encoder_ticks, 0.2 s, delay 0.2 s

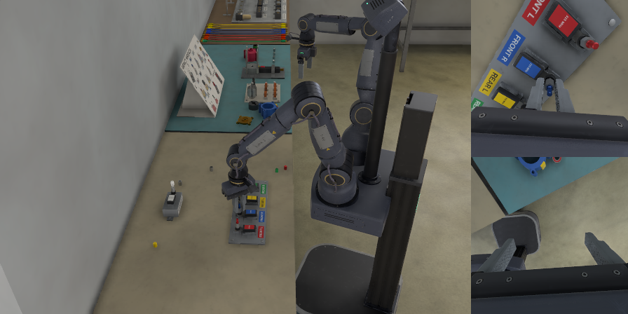R joints -12 3 -27 89 -18 83 -14, 377 -389 246, 0 0 -100, 0 -100 0, 110. L joints 10 14 -19 114 -18 45 127, 353 389 47, 0 0 -100, 59 81 0, 17. Torso joints 497. Base. Camera -231 1576 1177, 37 -74 -57, -90 -43 -3
1915,2077,1741,3065,1839,2996,1891,110,2164,2205,1827,3342,1841,2558,3494,17,497,0,0,2048

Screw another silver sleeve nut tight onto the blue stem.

1915,2077,1741,3065,1839,2996,1891,110,2164,2204,1827,3341,1841,2559,3495,7,497,0,0,2048
